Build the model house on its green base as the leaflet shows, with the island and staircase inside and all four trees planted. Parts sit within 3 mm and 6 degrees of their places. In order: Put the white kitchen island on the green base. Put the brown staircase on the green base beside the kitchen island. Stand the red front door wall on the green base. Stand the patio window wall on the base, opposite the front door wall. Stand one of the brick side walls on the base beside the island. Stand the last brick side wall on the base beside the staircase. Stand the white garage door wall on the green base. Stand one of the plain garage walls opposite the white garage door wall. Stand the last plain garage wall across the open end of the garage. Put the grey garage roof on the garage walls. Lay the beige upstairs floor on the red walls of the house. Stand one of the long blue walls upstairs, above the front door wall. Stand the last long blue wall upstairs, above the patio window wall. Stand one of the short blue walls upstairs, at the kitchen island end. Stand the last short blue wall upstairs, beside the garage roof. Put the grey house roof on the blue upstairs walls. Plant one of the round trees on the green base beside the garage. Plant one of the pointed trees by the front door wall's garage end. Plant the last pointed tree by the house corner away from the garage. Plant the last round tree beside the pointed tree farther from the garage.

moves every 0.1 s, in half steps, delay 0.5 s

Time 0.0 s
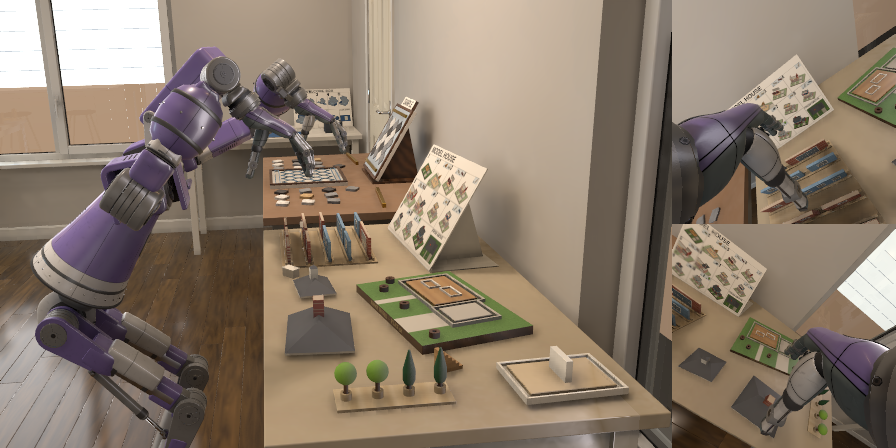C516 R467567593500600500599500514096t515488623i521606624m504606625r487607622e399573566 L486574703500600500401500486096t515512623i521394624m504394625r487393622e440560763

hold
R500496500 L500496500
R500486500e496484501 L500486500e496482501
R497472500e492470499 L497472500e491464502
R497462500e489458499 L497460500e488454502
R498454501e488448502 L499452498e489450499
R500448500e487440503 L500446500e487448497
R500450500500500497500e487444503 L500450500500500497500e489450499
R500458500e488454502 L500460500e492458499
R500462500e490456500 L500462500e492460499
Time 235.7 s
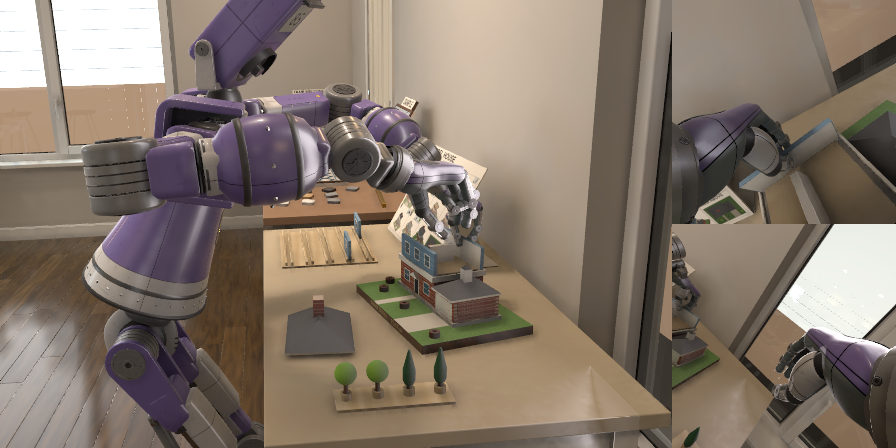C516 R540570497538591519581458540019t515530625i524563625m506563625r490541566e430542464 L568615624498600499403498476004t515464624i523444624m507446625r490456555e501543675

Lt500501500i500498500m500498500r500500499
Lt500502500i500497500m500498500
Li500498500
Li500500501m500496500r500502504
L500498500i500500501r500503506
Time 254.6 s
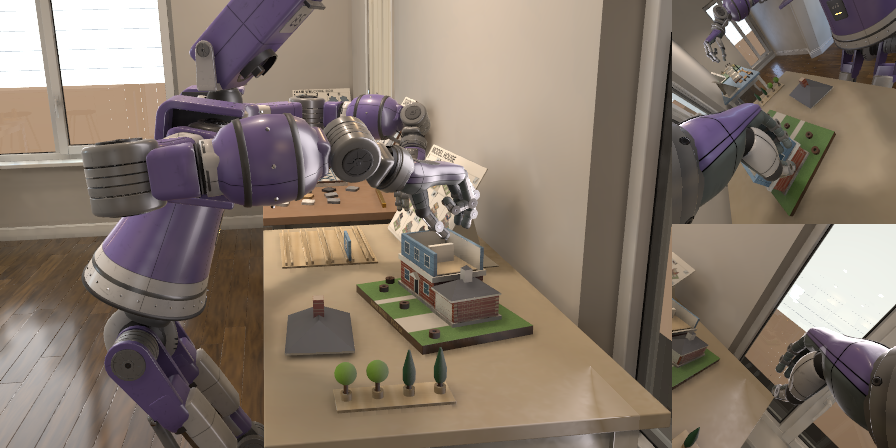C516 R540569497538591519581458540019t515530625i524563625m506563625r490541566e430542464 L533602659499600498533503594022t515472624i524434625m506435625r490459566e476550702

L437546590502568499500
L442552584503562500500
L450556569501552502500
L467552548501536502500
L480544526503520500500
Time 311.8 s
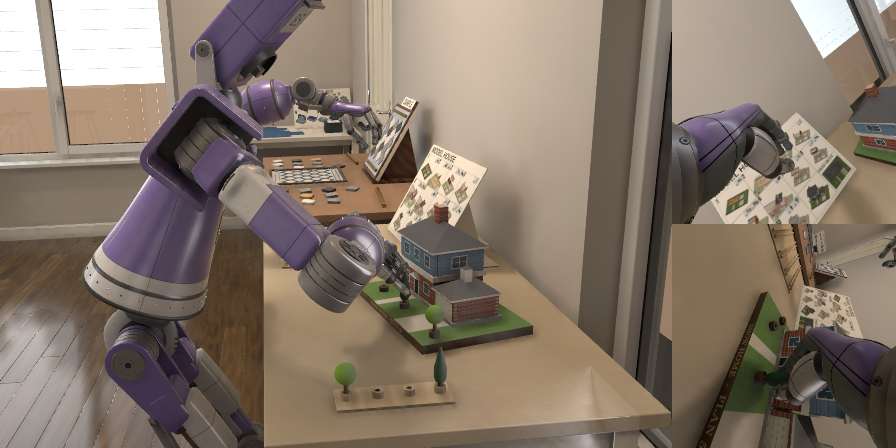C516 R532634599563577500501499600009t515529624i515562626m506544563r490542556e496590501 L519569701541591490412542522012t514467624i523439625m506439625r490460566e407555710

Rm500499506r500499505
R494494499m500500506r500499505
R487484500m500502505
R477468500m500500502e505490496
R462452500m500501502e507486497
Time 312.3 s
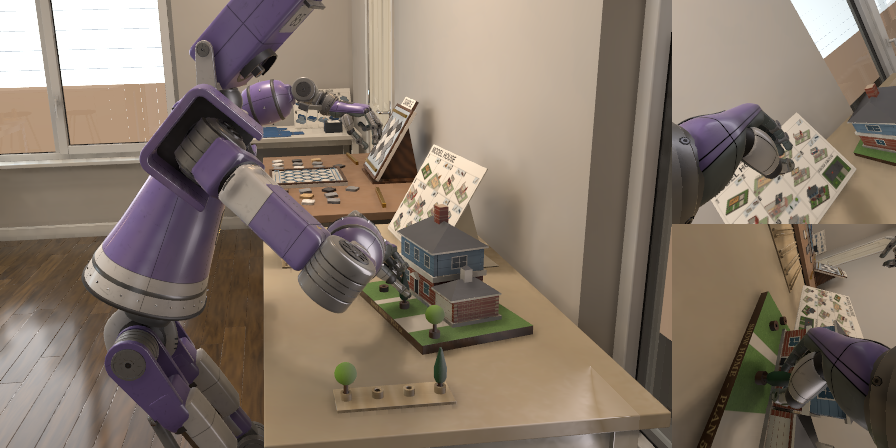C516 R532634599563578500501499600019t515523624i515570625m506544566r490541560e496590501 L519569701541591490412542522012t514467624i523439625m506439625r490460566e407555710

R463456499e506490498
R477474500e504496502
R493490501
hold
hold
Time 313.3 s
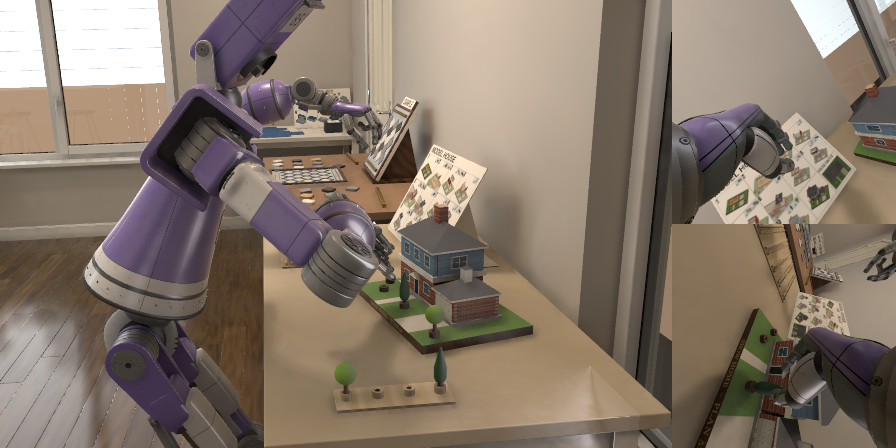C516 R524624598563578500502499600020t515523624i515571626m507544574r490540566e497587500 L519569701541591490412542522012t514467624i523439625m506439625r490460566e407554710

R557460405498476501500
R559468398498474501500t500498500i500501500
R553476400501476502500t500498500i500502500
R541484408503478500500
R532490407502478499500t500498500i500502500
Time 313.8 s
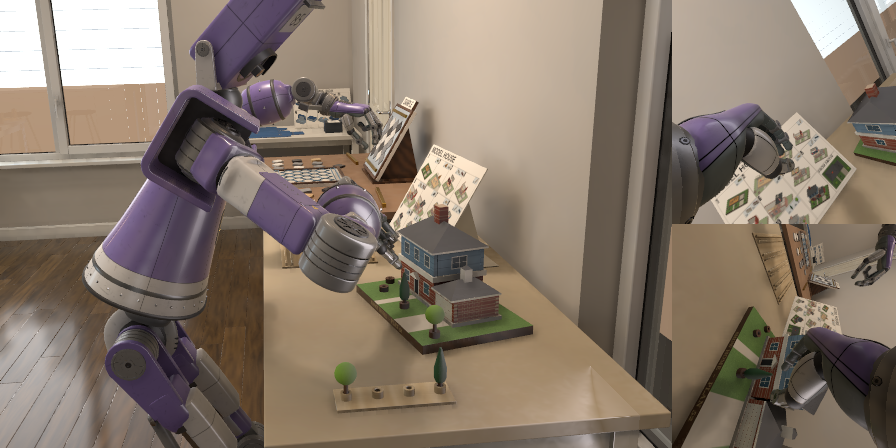C516 R529613588563577506492499600021t515522624i515572626m507544575r490540566e495573487 L519569701541591490412542522012t514467624i523439625m506439625r490460566e407554710

R526494402499478498500
R516498399500476500500
R505502393500472500500
R495508386500470500500
R484516382500470500500
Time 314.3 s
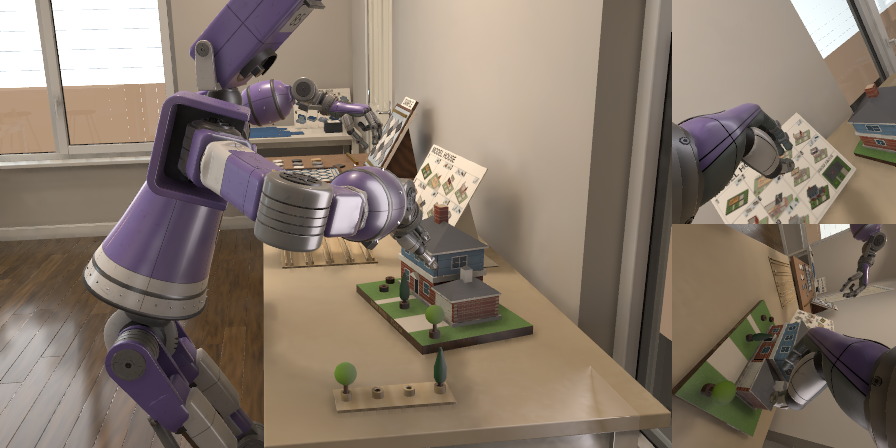C516 R541607564561577519472499596024t515520624i515574626m507544575r490540566e482557473 L519569701541591490412542522012t514467624i523439625m506439625r490460566e407554710

R472524386499470498500
R460534388499470498500
R455544397498474501500
R460558419498478501500
R468566441498482501500
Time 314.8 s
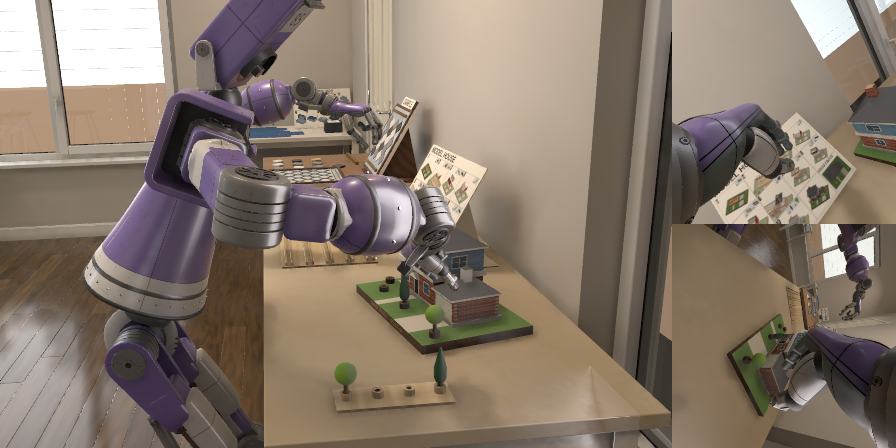C516 R543607536555577533450499586026t515519624i515575626m507544575r490540566e469554467 L519569701541591490412542522012t514467624i523439625m506439625r490460566e407554710

R482562471498488501500
R495548491
R500528500498498501500
hold
hold
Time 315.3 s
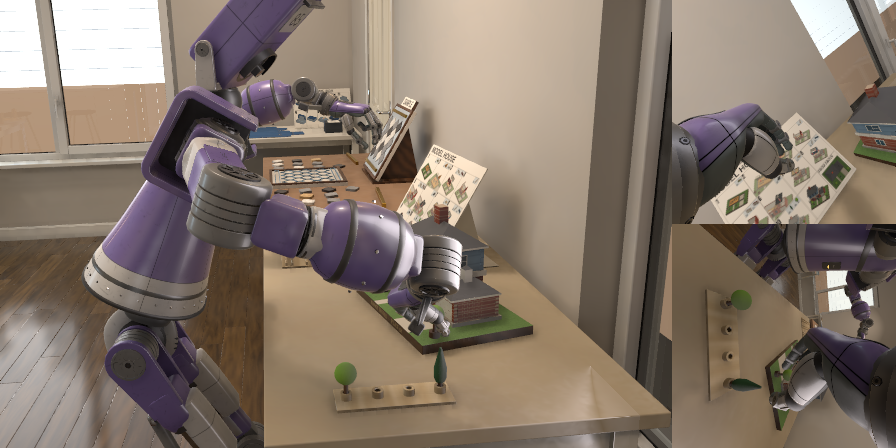C516 R533618509547576545431500572026t515519624i515575626m507544575r490540566e463553465 L519569701541591490412542522012t514467624i523439625m506439625r490460566e407554710

hold
hold
R508508504
R516518507
R519524513
R518528516
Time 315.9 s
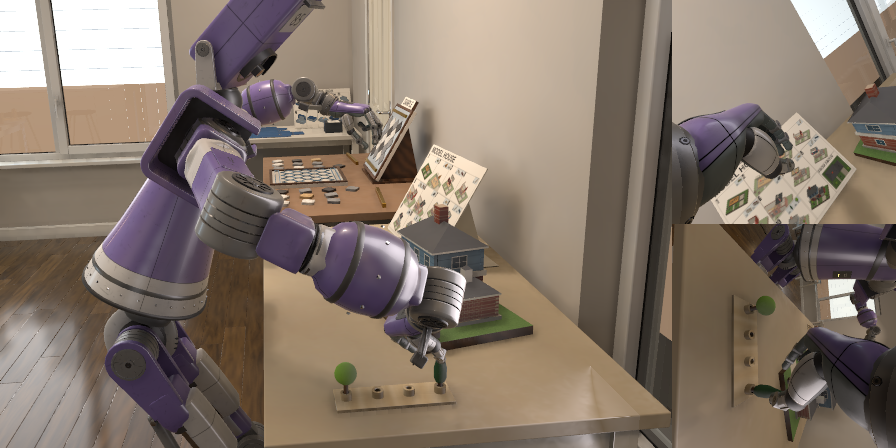C516 R531627507545576547428500569026t515519624i515575626m507544575r490540566e465556466 L519569701541591490412542522012t514467624i523439625m506439625r490460566e407554710

R518532519
R517530517
R513522516
R509516511
R504508505
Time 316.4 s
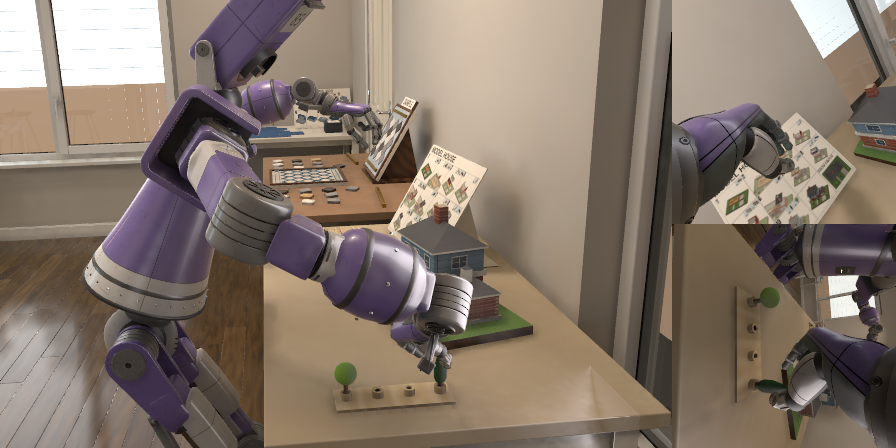C516 R535631509545576547428500569026t515519624i515575626m507544575r490540566e468558467 L519569701541591490412542522012t514467624i523439625m506439625r490460566e407554710

hold
hold
R500500500t500506500i500494500
hold
Ri500493500
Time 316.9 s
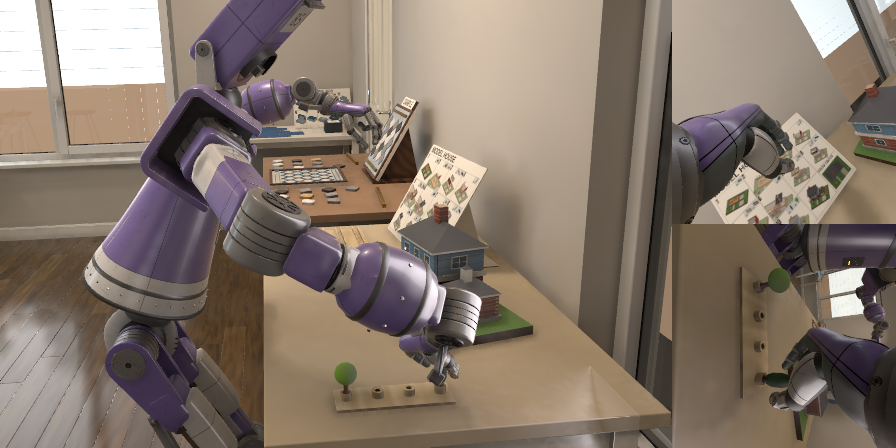C516 R538637513545576547428500569026t515519624i515575626m507544575r490540566e473563470 L519569701541591490412542522012t514467624i523439625m506439625r490460566e407554710

Rt500504500i500493500
Rt500504500i500493500
Rt500504500i500493500
Rt500505500i501493500
Rt500505500i501493500
Rt500503499i501495498
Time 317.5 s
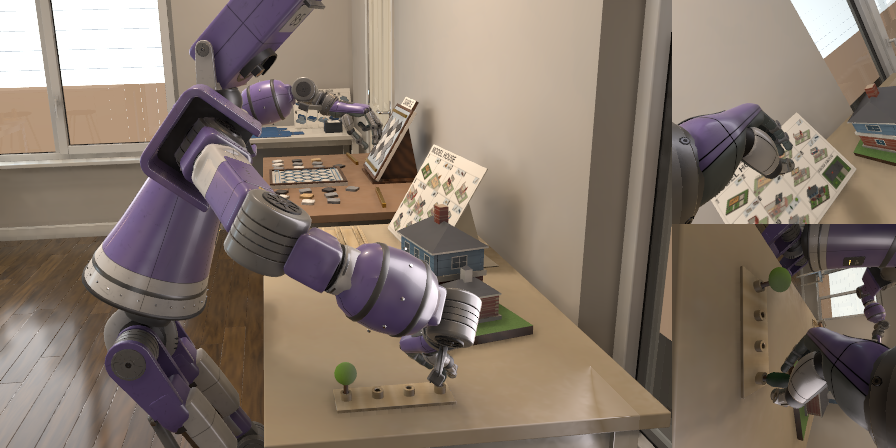C516 R538637513545576546428500569017t515524624i515569626m507544575r490540566e474563470 L519569701541591490412542522012t514467624i523439625m506439625r490460566e407554710

Rt501507498i501491497m500500498r500500498
Rt501512496i502488495m500500497r500500497
Rt501513496m500500497
Rt501513497i502487496m500500497r500500497
R500496500t501513497m500500497r500500497
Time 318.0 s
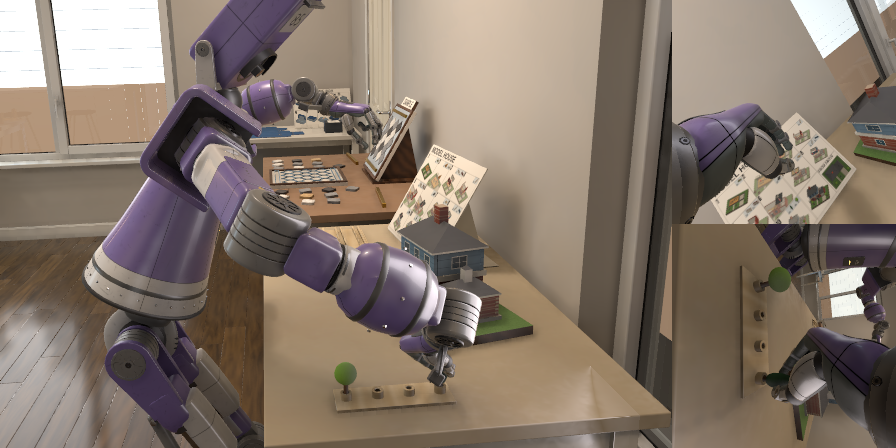C516 R538637513545576547428500569010t515528625i516561627m507544575r490540566e474563470 L519569701541591490412542522012t514467624i523439625m506439625r490460566e407554710

R500486500m500500497
R500466500m500500497r500500497
R500440500
R500442500m500500497r500501497
R500470500
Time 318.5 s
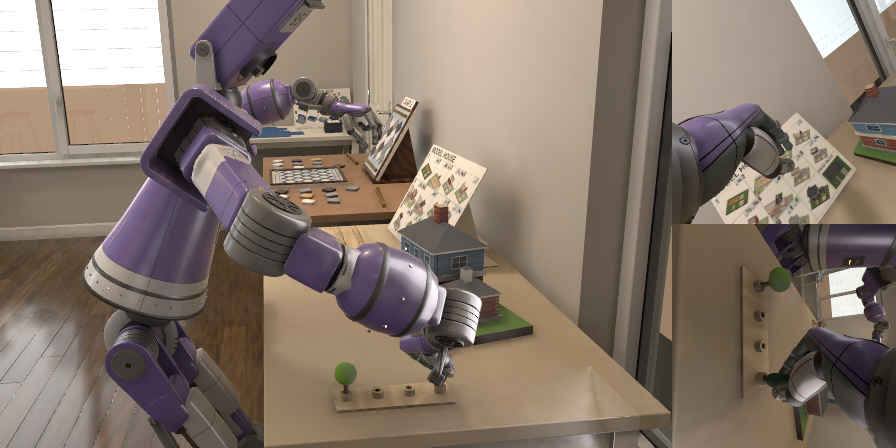C516 R538637513545576547428500569009t515529624i516560626m507544571r490540562e474563470 L519569701541591490412542522012t514467624i523439625m506439625r490460566e407554710

R500494500m500500497r500501498
hold
Rm500501498r500501499
hold
hold
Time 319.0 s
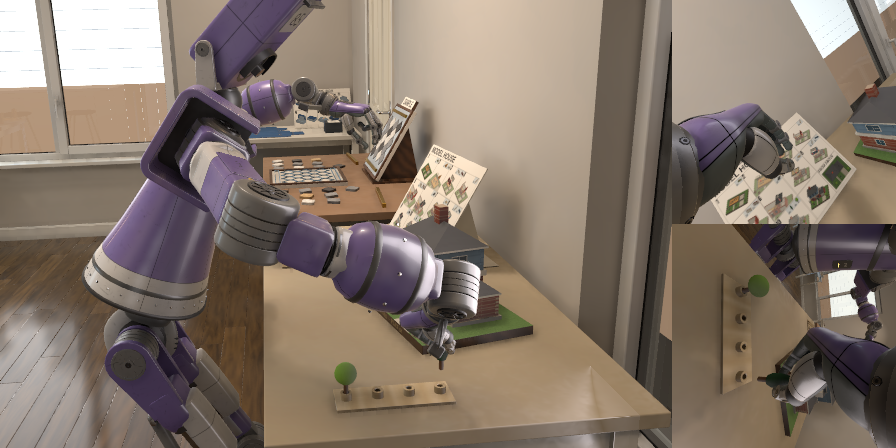C516 R538626513545576546428500570009t515528624i516560626m507544566r490541558e471559468 L519569701541591490412542522012t514467624i523439625m506439625r490460566e407554710

R482498522500502500500
R461494547500506500500
R446490570500508500500
R437490587500510500500
R436488599500510500500
R440488600500510500500t502513497i501488496m500500499r500501500
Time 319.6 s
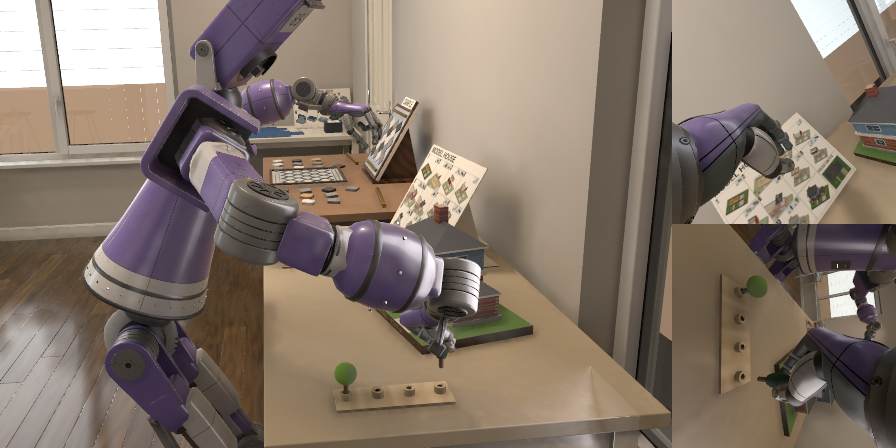C516 R538626514545576546428500570009t515528624i516560626m507545563r490542556e470559468 L519569701541591490412542522012t514467624i523439625m506439625r490460566e407554710

R446488605500512500500
R451490607501512502500
R459490611501512502500
R467490615500512500500e554530518
R477490611500512500500e570538529
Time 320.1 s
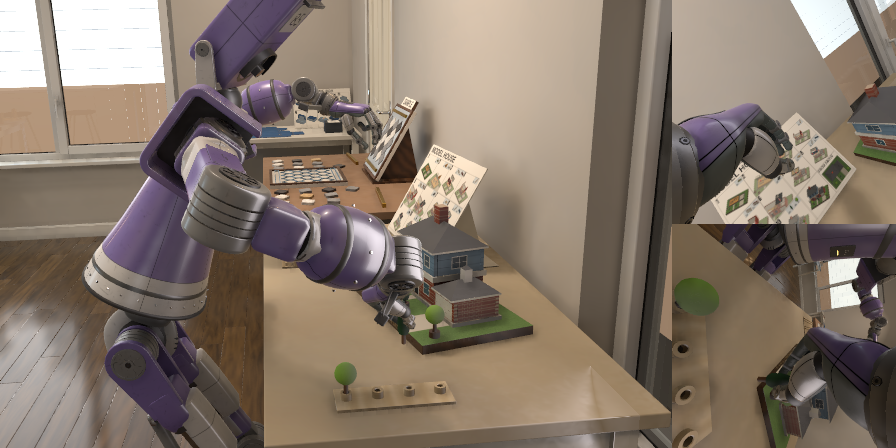C516 R523623535549577541435501576009t515528624i516560626m507545563r490542556e461554465 L519569701541591490412542522012t514467624i523439625m506439625r490460566e407554710

R485490608500510500500
R490494611501512502500
R500494614502514499500
R508494617502514499500
R518494617500514500500
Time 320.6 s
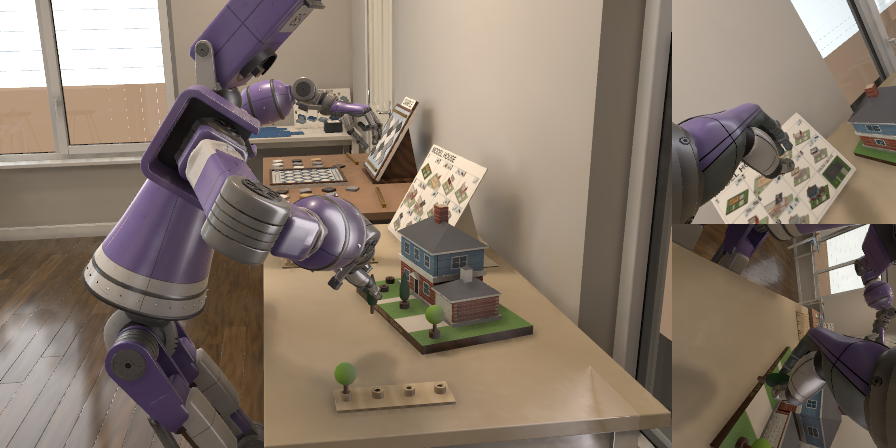C516 R511620568554577534445501583009t516529625i515560626m507545563r490543556e471560469 L519569701541591490412542522012t514467624i523439625m506439625r490460566e407554710

R525498616500514500500
R532500616500512500500
R538504613500512500500
R544508608500512500500
R543514594499510498500
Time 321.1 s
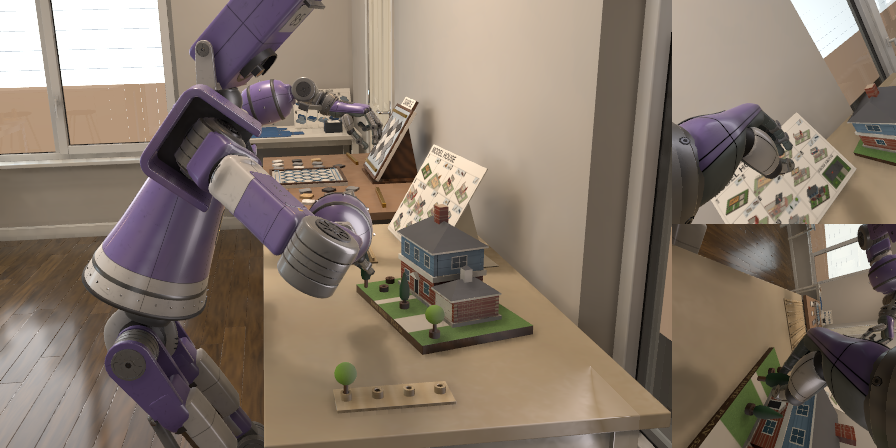C516 R511619596557577529453501588009t516529625i515560626m507545563r490543556e490577485 L519569701541591490412542522012t514467624i523439625m506439625r490460566e407554710

R541520582499510498500
R533524556
R522528534500504500500
R513522516
hold
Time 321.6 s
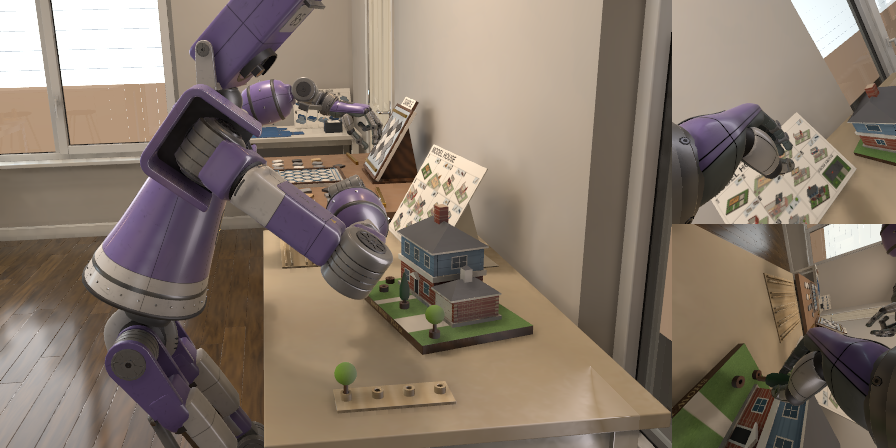C516 R520620627559577523464500593009t516529625i515560626m507545562r490543556e504591518 L519569701541591490412542522012t514467624i523439625m506439625r490460566e407554710

hold
hold
hold
R502502499499500498500
R503506500
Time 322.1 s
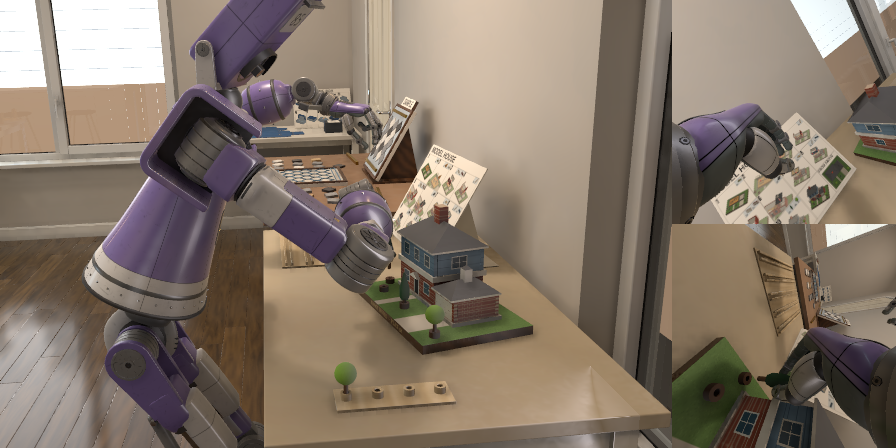C516 R526625638560577520468501595009t516529625i515560626m507545562r490543556e506594533 L519569701541591490412542522012t514467624i523439625m506439625r490460566e407554710

R503518500499500498500
R500530500
R500526500
R500516500
R500510500
R500508500
hold
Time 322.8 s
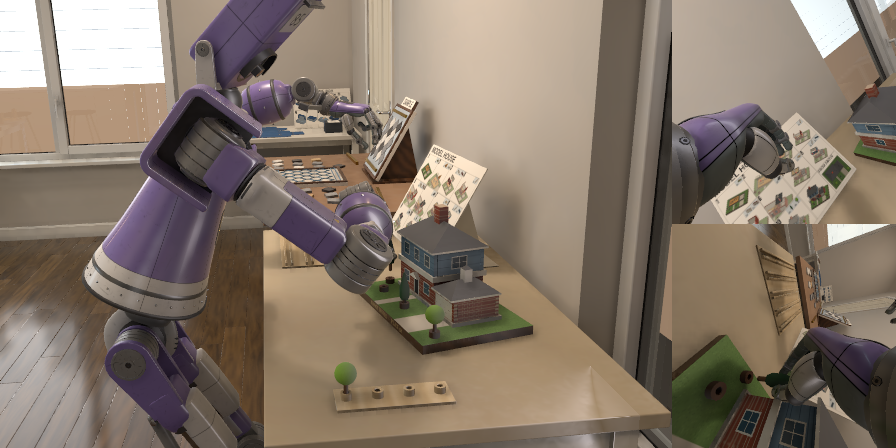C516 R527628638561577519468502595009t516529625i515560626m507545562r490543556e505596533 L519569701541591490412542522012t514467624i523439625m506439625r490460566e407554710

hold
hold
hold
hold
R500510500
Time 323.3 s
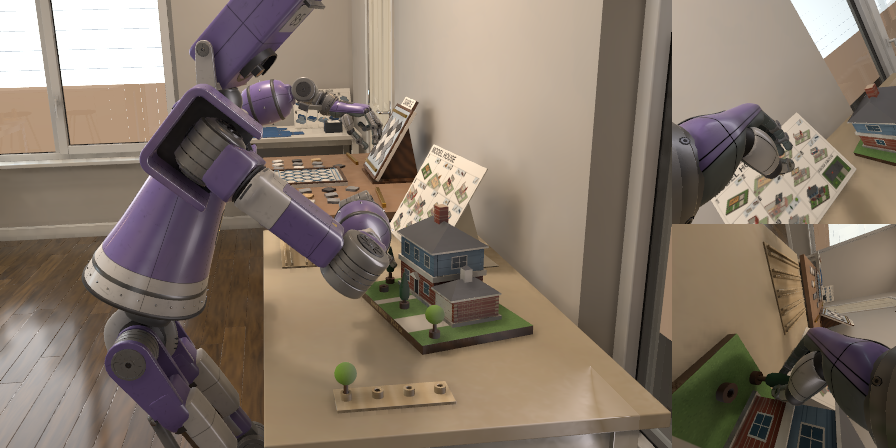C516 R527632638561577519468502595009t516529625i515560626m507545562r490543556e504597533 L519569701541591490412542522012t514467624i523439625m506439625r490460566e407554710

R500518500
R500514500
hold
hold
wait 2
Rt501506498i501494498
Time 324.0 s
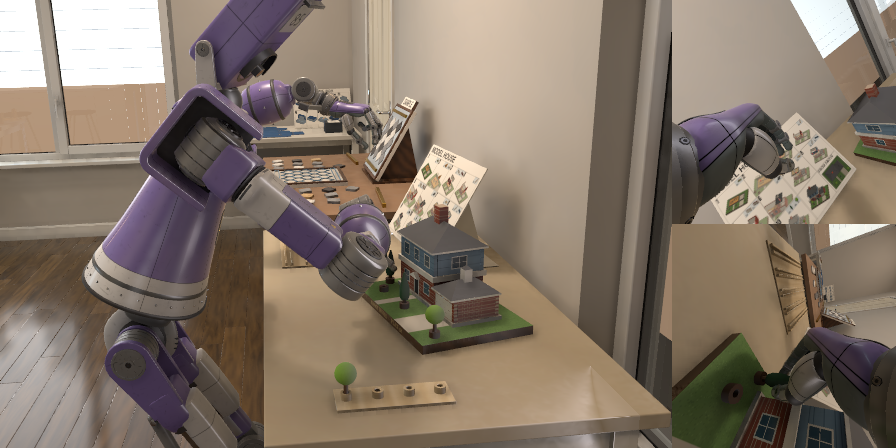C516 R527634638561577519468502595009t515529625i515560626m507545562r490543556e503598533 L519569701541591490412542522012t514467624i523439625m506439625r490460566e407554710

Rt501500500i500499500
Rt500499500i500501500
Rt500499500i500502500
Rt500498500i500502500
Rt500497500i500503500
Rt500493500i500509500m500499504r500498504
Rt500496500r500499505
Rt500499500m500499508r500499505
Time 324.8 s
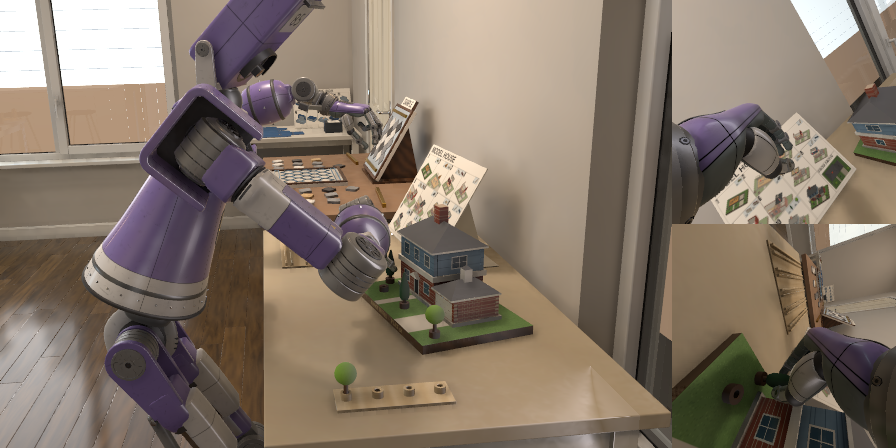C516 R527634638561577519468502595011t515527625i515561626m507545562r490543556e503598533 L519569701541591490412542522012t514467624i523439625m506439625r490460566e407554710

Rm499499507r500499505
Rm499500506r500499505
Ri500499500m500500503r500499504
R496494498m500500502
R488484494
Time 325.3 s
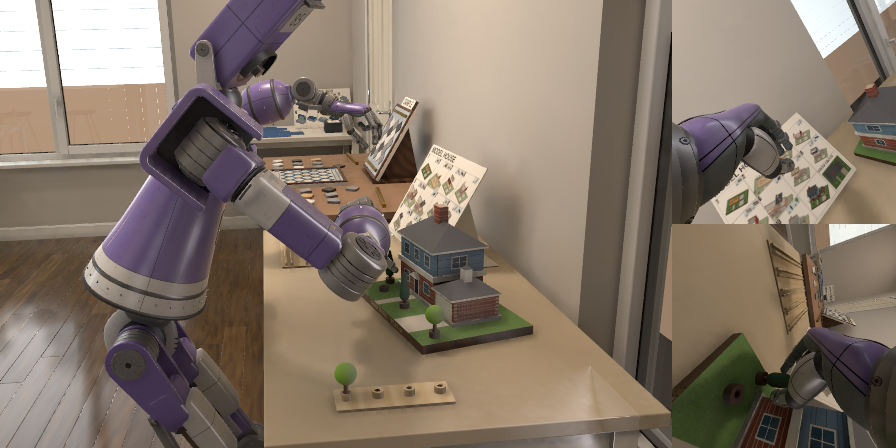C516 R527634638561577519468502595021t515521625i515570626m507544565r490542559e503598533 L519569701541591490412542522012t514467624i523439625m506439625r490460566e407554710

R475468492
R463452489
R464456491
R478474495
R493492498
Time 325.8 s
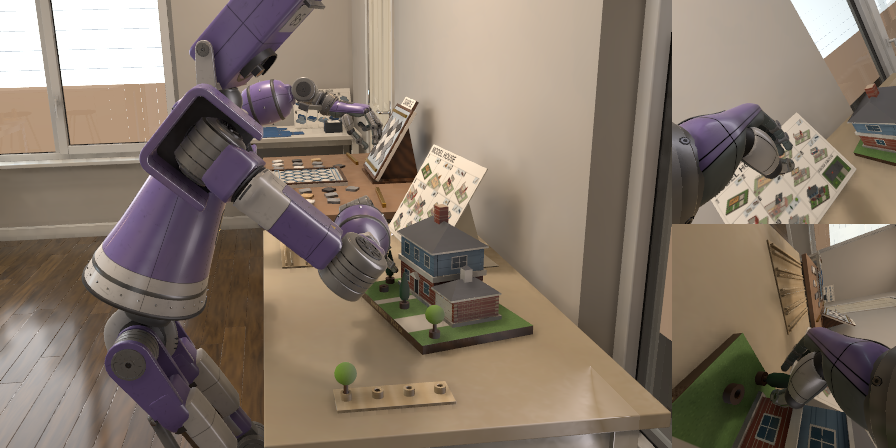C516 R526634638561577519468502595020t515522625i516571626m506543573r490540566e503598533 L519569701541591490412542522012t514467624i523439625m506439625r490460566e407554710

hold
R500500500
hold
hold
R496476483t500499500i500501500e510482484
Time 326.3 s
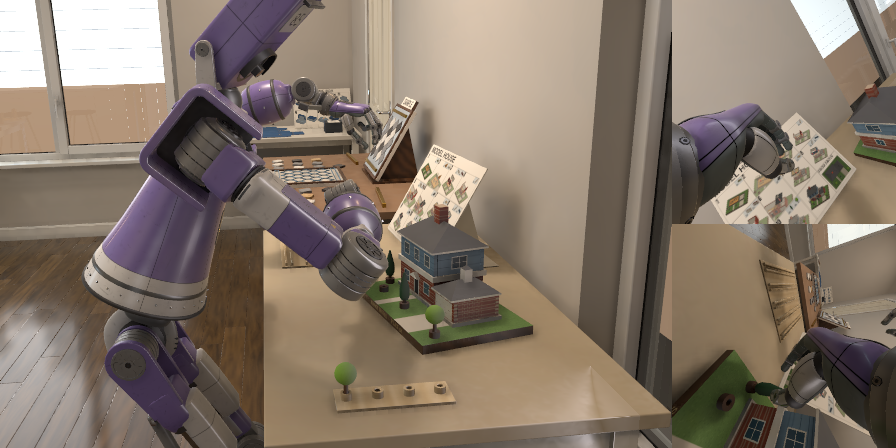C516 R519624635561577519468502595020t515523625i516571626m506543574r490540566e503597531 L519569701541591490412542522012t514467624i523439625m506439625r490460566e407554710

R496452460e515470462
R506450425500498500500t500497500i500503500e509464428
R518460398500496500500t500499500i500501500
R522470381t500496500i500504500
R520480378500496500500t500499500i499501500
R514486375t500494500i499506499
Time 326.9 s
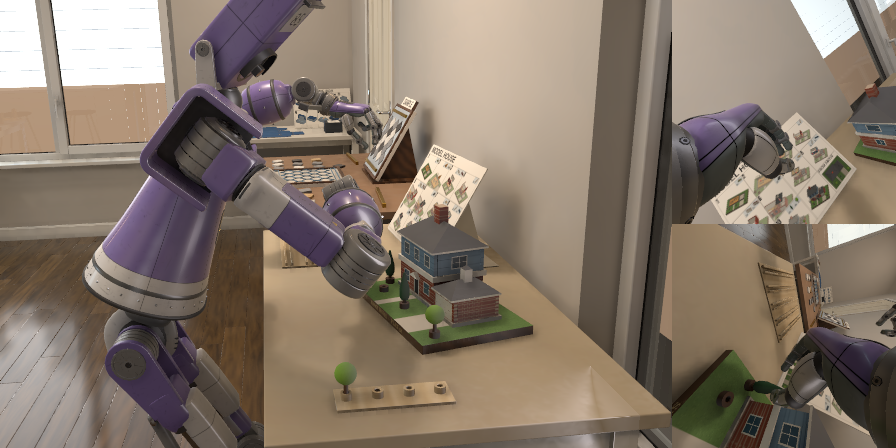C516 R518619631561576519468502595021t515522625i516572626m506543574r490540566e505594527 L519569701541591490412542522012t514467624i523439625m506439625r490460566e407554710

R510492376501496502500t500499500i500500499
R503496374t500494500i500505500
R495500373500498500500t500498500i500502500
R483504375498496501500t500494500i500506500
R477506377
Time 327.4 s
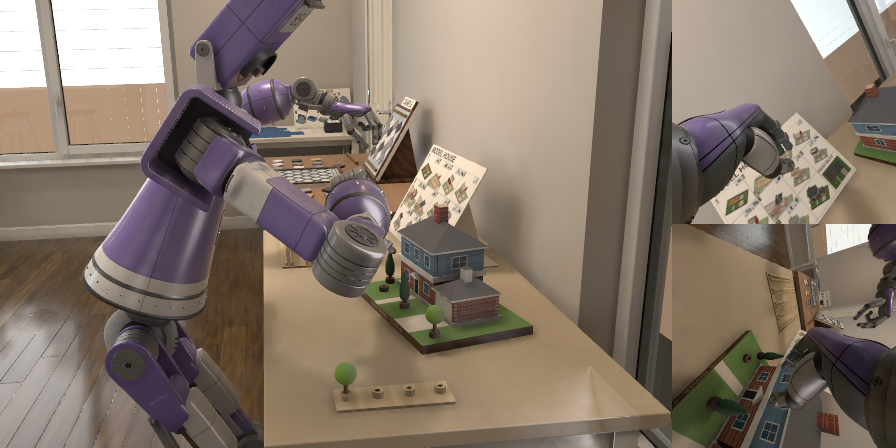C516 R523612604561576522465502594025t515519625i515575626m506543574r490540566e501584502 L519569701541591490412542522012t514467624i523439625m506439625r490460566e407554710

R471508379501498502500
R466512378501496502500
R459514383
R455516384498498501500e400430491
R448516385500496500500e400446501
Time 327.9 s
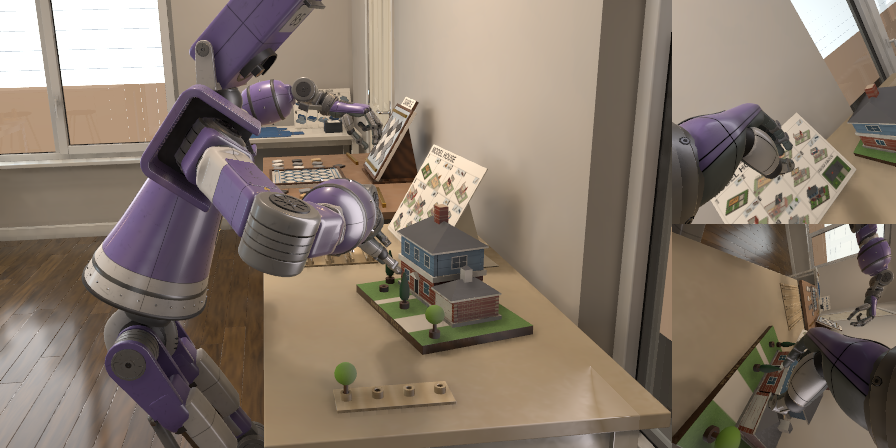C516 R521611570560576524462501592035t515513625i515581625m506543574r490540566e477564472 L519569701541591490412542522012t514467624i523439625m506439625r490460566e407554710

R443518389e403460507
R440522394500496500500e406482512
R437526394e405506516
R439528406e414526518
R446532420498496501500e431536517
